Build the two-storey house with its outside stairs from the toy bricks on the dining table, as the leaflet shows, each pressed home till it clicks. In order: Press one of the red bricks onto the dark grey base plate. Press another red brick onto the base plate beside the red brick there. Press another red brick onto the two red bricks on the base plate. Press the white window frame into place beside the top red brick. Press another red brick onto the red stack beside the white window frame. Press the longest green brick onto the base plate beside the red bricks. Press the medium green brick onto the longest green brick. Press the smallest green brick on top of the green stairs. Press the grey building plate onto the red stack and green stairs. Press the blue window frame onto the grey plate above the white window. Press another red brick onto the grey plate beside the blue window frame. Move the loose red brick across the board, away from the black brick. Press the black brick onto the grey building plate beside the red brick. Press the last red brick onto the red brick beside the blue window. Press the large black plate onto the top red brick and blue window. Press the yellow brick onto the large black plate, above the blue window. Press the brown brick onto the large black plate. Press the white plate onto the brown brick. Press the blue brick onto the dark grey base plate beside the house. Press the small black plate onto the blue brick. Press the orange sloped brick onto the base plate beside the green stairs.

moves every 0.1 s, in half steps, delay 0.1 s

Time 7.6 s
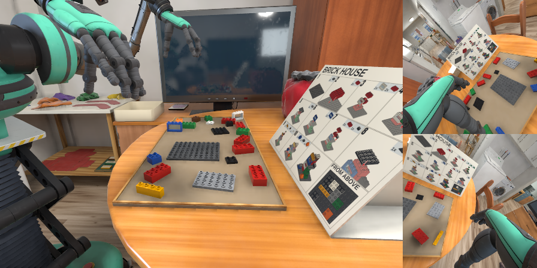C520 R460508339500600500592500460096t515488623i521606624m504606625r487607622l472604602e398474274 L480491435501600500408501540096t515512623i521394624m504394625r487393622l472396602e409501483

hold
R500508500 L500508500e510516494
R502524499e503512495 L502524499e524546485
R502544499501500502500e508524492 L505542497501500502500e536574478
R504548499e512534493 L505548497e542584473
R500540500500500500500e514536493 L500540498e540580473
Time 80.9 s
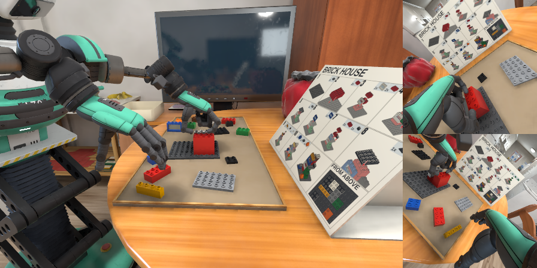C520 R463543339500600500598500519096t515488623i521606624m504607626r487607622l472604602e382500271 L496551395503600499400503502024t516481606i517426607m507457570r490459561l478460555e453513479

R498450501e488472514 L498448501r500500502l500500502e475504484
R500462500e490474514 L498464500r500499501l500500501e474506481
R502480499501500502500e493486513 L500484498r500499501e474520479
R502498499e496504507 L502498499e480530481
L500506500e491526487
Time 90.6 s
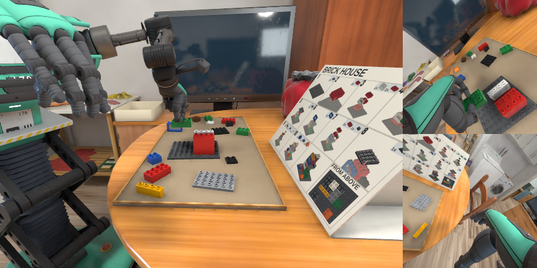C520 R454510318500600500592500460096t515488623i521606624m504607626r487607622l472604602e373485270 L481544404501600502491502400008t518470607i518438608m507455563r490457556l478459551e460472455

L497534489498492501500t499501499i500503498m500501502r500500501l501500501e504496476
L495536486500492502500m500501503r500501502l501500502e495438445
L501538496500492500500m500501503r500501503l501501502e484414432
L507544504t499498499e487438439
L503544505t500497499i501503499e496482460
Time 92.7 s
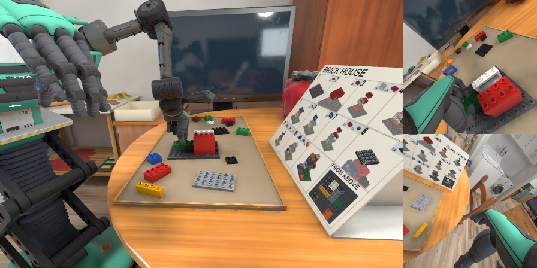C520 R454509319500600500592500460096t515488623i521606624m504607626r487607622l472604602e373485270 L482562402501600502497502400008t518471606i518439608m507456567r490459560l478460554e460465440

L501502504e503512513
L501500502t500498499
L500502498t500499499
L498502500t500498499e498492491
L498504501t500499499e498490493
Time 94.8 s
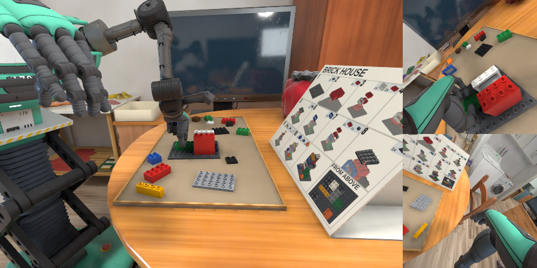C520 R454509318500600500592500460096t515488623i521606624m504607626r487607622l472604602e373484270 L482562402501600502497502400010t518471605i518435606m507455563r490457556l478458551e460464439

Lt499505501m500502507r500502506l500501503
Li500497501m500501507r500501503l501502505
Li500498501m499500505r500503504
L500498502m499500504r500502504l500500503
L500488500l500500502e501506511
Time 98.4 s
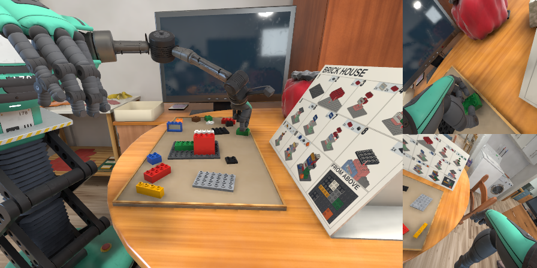C520 R454509318500600500592500460096t515488623i521606624m504607626r487607622l472604602e373485270 L539564439500600502462502407013t517473607i517433608m506457574r490460566l479460559e461485456

Lt501498500i501505500
Lt500497500i500505500
Lt500496500i499500500
Lt500500499i500501499
Lt500498498i500504498m500500499r500500499l500500499
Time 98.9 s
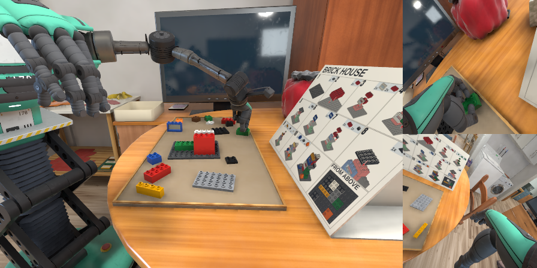C520 R454509319500600500592500460096t515488623i521606624m504607626r487607622l472604602e373485270 L539564439501600502462502407007t517470607i518438608m506457574r490460566l479460559e461485456

Lt500497498i501506498m500500497r500500497l500500497
hold
Lt501496498i501506498m500500497r500500497l500500498
L500482500m500500497r500500497l500500498
L498450500m500500497l501499498
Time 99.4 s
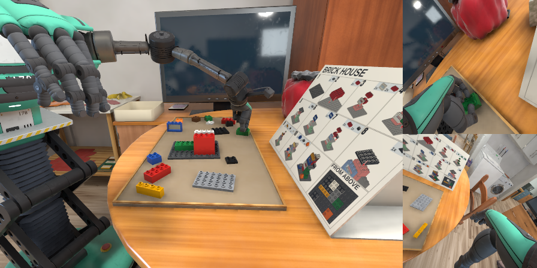C520 R454509318500600500592500460096t515488623i521606624m504607626r487607622l472604602e373485270 L539564439501600502462502407007t517470606i518438608m506457571r490460563l479460556e461485456

L498412501t500496498m500500497r500500497l501499498e493456521
L498392500t500498499i501505498m500500497l500499498e489446520
L487386493500498500500t500497499r499499498l500500498
L471392482500494500500t500497498m500499498l500500498
L451412467500490500500t500496498i501506497m500499498r500499499l500499499
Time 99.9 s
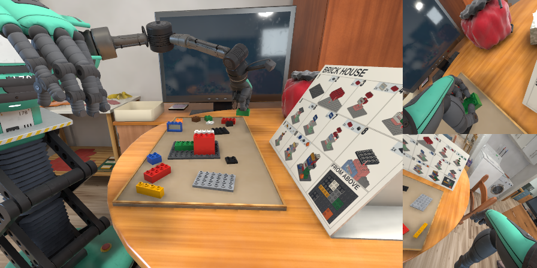C520 R454509319500600500592500460096t515488623i521606624m504607626r487607622l472604602e373485270 L538544438501600502463502407007t518470607i518438608m506457566r490460559l479459553e459475461

L428440451500484502500i501507497r500499498l500499499
L410468440500482502500t500495498m500499498e496476501
L403486436500480502500t500495497r500499498l500500499e500482494
L401498434500480502500e500488492
L399502433500480502500
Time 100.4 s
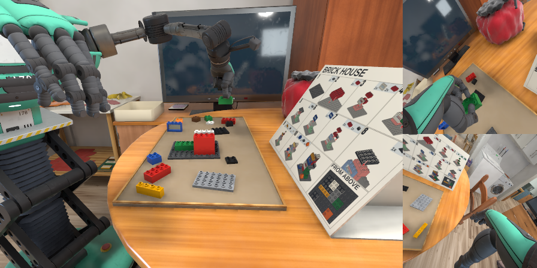C520 R454509318500600500592500460096t515488623i521606624m504607626r487607622l472604602e373485270 L517530425501600501476502403008t518470607i518438608m506455563r490458556l478458551e457468464

L402502432500480502500e506488477
Re498496500 L402502432500480502500e505476464
L403514434500480502500e503468453
L408534440501480502500e507486454
L426560450500484502500e513510458
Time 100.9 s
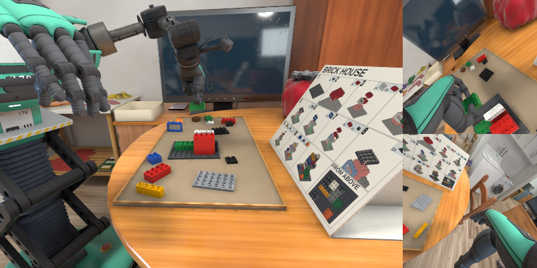C520 R454509319500600500592500460096t515488623i521606624m504607626r487607622l472604602e373485270 L495531410501600501491501400008t518469607i518438609m506455563r490458556l478458551e458464457

L451590467500490502500e516530463
L475598485
L491584496500498502500
L496556499
L498532500
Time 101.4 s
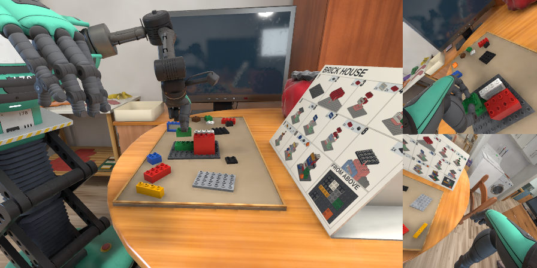C520 R454509318500600500592500460096t515488623i521606624m504607626r487607622l472604602e373485270 L484552402500600502499502400008t518469607i518438609m506455563r490458556l478458551e461470449

L500514500t499496498i501506497r499499500
L500508500t499498498i501505497m500500501
Lt499499499i501504498m500501502r500500502l501501502
L500502500m500501503r500501503
Lm500501503l501501502
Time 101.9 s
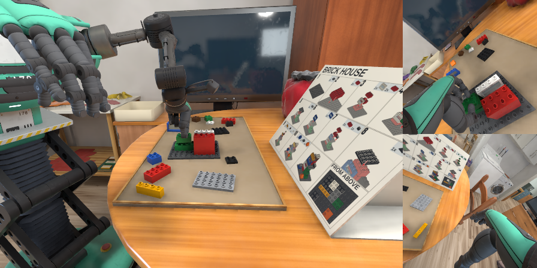C520 R454509319500600500592500460096t515488623i521606624m504607626r487607622l472604602e373485270 L484555402500600501499501400008t518470607i518438608m506455564r490458557l478459552e462472448

Lr500501502l500500502
hold
hold
L508500500500502500500
L514502501502506500500
L514506501
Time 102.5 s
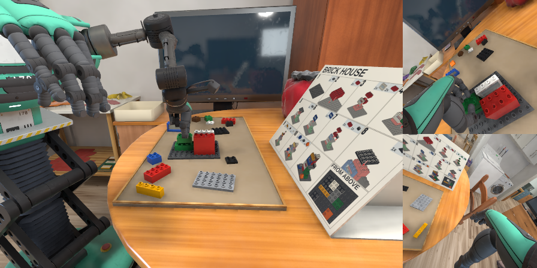C520 R454509319500600500592500460096t515488623i521606624m504607626r487607622l472604602e373485270 L485555402500600501498501400007t518470607i518438608m506456567r490459560l478459554e462472448

L508508500
L505506497
hold
L502500500m500500501
L501500504
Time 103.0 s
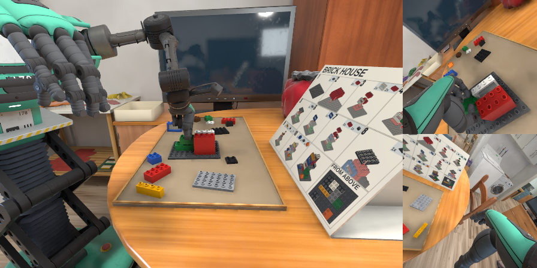C520 R454509319500600500592500460096t515488623i521606624m504607626r487607622l472604602e373485270 L487557402500600502497502400007t518470607i518438608m506456567r490459560l478459554e462473447

L501500502
L500500498
L499502498
L498502501
L497508503
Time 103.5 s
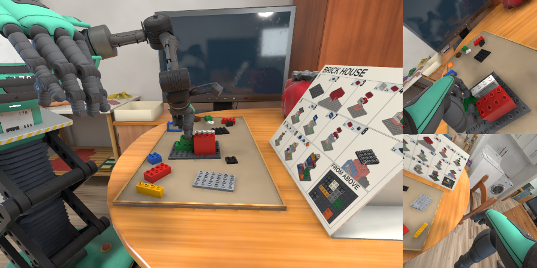C520 R454509319500600500592500460096t515488623i521606624m504607626r487607622l472604602e373485270 L487557402500600502497502400007t518470607i518438608m506456567r490459560l478459554e462473447

L496516501498500500500t499498499i501505498
L496522501t499497498m500500499l501500499
L496526501498500501500i501506498m500500498r500499499
L498528501m500500497r500499498l500500498
L498532501t500496498i501507498r500499497
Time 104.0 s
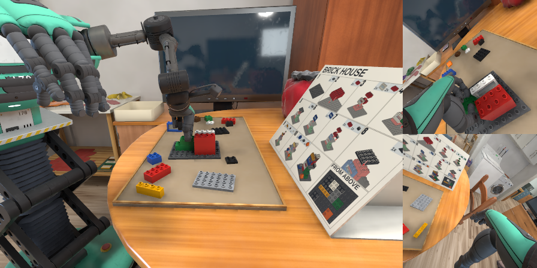C520 R454509319500600500592500460096t515488623i521606624m504607626r487607622l472604602e373485270 L487558402501600501497501400007t518469606i518437607m506456566r490458559l479459554e462474447

L498532501t500495499m500499498l500499498
L497532503r500499498
L497532503499500504500m500499499
hold
hold
L497520503501500502500t500498500i500504500
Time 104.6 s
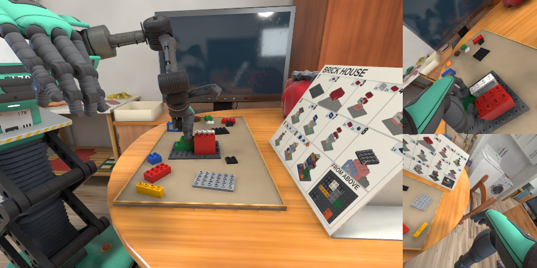C520 R453509318500600500592500460096t515488623i521606624m504607626r487607622l472604602e373485270 L487558402501600500497500400008t518469605i518436606m506455563r490457556l478458551e462475447

L497510503503500503500t500499500i500501500e500496492
L497498503t500501500i500499500
L497490503t500502501i500498500
L497488503t500503500i500497500
Lt500504500i500497500
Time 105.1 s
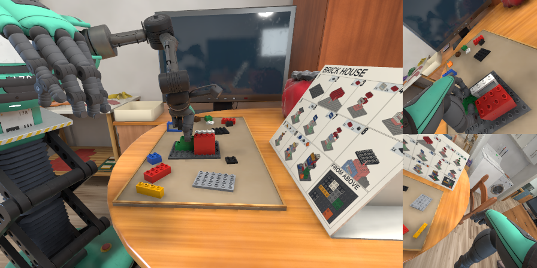C520 R454510318500600500592500460096t515488623i521606624m504607626r487607622l472604602e373485270 L487558402500600502497502400010t518470605i518436606m506455563r490457556l478458551e462473447

Lt499506500i499496501m500501504r500502503l500502502
Lt499505501i499496501m500502507r500503504l501502503
Li499497501m500502508r500502506l501502505
Lm500500506
L500498500i499499500
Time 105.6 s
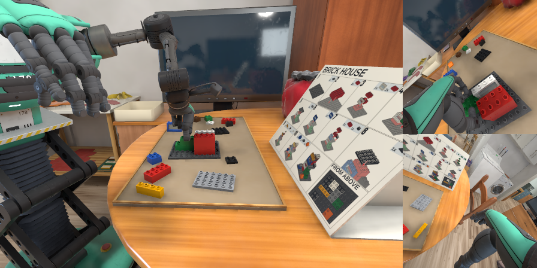C520 R454509318500600500592500460096t515488623i521606624m504607626r487607622l472604602e373484270 L486557403500600502497502400018t517477606i517430607m506457571r490460562l479461556e462473447

L500488500m500500502r500500502l500500502
L500476502500504500500r500500502
L503476519500518500500m500500501r500500502l500500502
L508484541502534500500r500500502l500500502
L512496561501550502500
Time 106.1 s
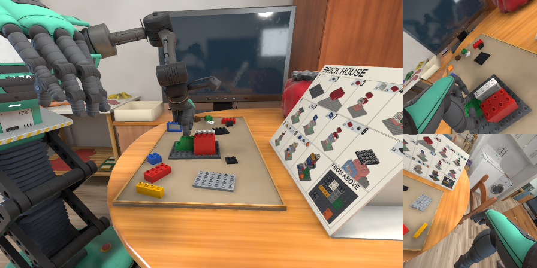C520 R454509318500600500592500460096t515488623i521606624m504607626r487607622l472604602e373484270 L487553404500600502492502400019t517477606i517429607m506457574r490460565l479461558e461471449

L513502569500560502500
L513506571500564500500e467512605
Re500498500 L513506571500564500500e456536617
L511508571500562500500e443556622
L515502572500562500500e424556623
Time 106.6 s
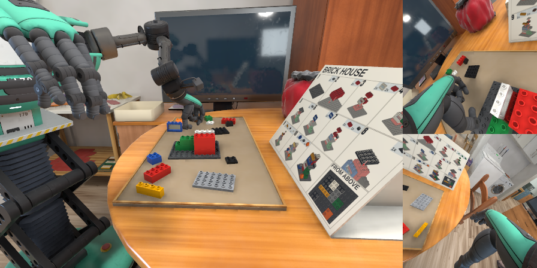C520 R454509318500600500592500460096t515488623i521606624m504607626r487607622l472604602e373485270 L491554422500600502440501420019t517477606i517429607m506456574r490460566l479461560e454473473

L511510573500564500500e409560615
L514506574500564500500
L512506573500564500500
L514506574498564500500
L514506574498564500500
